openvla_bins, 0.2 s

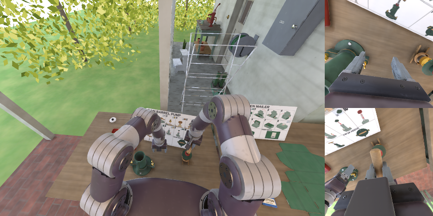R 183 243 761, 0 69 72, 92 28 -27, 23. L -20 309 858, 0 69 72, 100 2 -2, 75. Base. Camera 957, 0 -69 -72

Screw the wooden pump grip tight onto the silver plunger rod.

128 128 128 128 188 190 0 128 128 128 128 128 128 204 128 128 128
